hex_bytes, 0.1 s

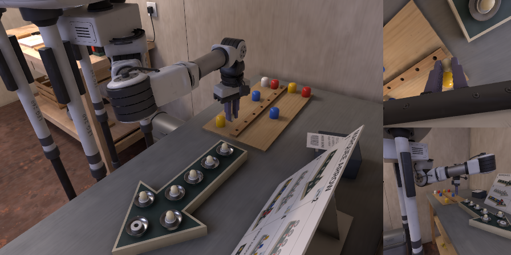R 98 490 778, 0 100 1, -86 0 -51, 17. Base. Camera 597, -4 56 83, 100 7 0

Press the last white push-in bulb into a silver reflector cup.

87490E7F47FC7FF807FFF800800800
